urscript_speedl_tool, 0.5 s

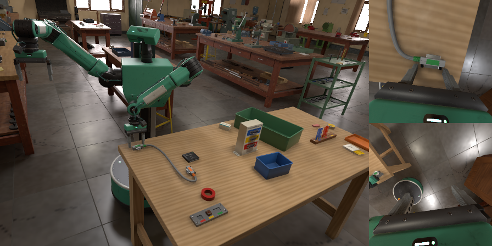R -644 380 1071, 0 100 0, -97 0 -24, 110. L -209 752 1147, 7 98 -17, -88 -2 -48, 66. Base. Camera 766, 4 46 89, 100 -8 0

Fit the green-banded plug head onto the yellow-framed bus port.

speedl(in_tool([0.000, 0.000, 0.000, 0.00, 0.00, 0.00]), a=5) # right
rq_move(0) # right
speedl(in_tool([0.000, 0.001, 0.000, 0.00, 0.00, 0.00]), a=5) # left
rq_move(128) # left
set_base([0.000, 0.000, 0.000])
